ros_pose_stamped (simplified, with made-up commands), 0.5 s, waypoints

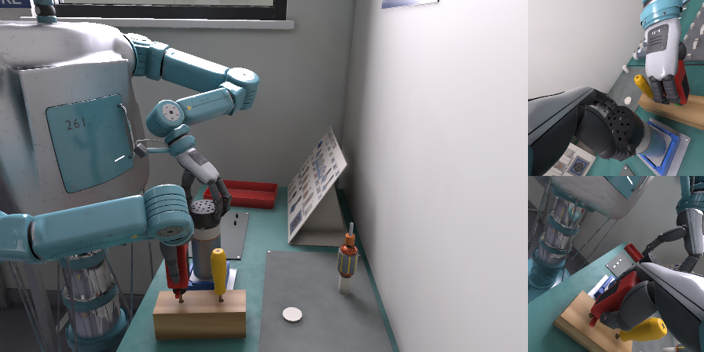R 395 -74 150, -3 5 -100, -48 87 5, 36, tips 15 19 124, 24 70 125, 6 70 126. L 370 61 218, 0 0 -100, -100 -1 0, 67, tips 15 -7 124, 24 -89 125, 6 -89 125. Base. Camera 832 -574 619, -40 83 -38, 90 44 1
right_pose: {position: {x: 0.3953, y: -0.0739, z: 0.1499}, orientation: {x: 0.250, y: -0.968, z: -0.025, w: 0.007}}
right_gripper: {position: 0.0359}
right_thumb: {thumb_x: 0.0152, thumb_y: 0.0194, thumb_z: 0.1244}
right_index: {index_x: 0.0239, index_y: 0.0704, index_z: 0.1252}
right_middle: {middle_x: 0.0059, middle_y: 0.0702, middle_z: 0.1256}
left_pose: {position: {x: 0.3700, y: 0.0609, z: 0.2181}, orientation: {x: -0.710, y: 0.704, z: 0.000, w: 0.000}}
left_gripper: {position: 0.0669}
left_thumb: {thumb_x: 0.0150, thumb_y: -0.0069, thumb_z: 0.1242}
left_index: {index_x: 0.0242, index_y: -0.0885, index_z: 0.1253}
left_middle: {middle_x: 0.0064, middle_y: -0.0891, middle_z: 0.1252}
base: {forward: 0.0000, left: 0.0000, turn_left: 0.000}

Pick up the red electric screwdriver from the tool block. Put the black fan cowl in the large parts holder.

right_pose: {position: {x: 0.3954, y: -0.0739, z: 0.1599}, orientation: {x: 0.250, y: -0.968, z: -0.025, w: 0.007}}
right_gripper: {position: 0.0210}
right_thumb: {thumb_x: 0.0175, thumb_y: 0.0506, thumb_z: 0.1152}
right_index: {index_x: 0.0223, index_y: 0.0551, index_z: 0.1212}
right_middle: {middle_x: 0.0053, middle_y: 0.0539, middle_z: 0.1200}
left_pose: {position: {x: 0.3721, y: 0.0635, z: 0.2389}, orientation: {x: -0.710, y: 0.704, z: 0.000, w: 0.000}}
left_gripper: {position: 0.0524}
left_thumb: {thumb_x: 0.0167, thumb_y: -0.0404, thumb_z: 0.1184}
left_index: {index_x: 0.0227, index_y: -0.0720, index_z: 0.1243}
left_middle: {middle_x: 0.0062, middle_y: -0.0719, middle_z: 0.1223}
base: {forward: -0.0001, left: 0.0002, turn_left: 0.000}
